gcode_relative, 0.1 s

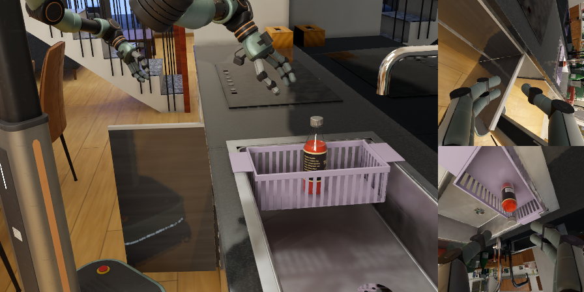R 356 -533 777, 16 -58 -80, 98 17 7, 65, tips 0 -41 145, 12 41 146, -12 40 146. L 519 207 673, 7 -73 -68, -24 -67 70, 35, tips 0 26 145, 12 -25 147, -12 -26 147. Camera -606 -1155 1086, 69 61 -39, 65 -76 -4

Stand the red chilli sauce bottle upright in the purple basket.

M2
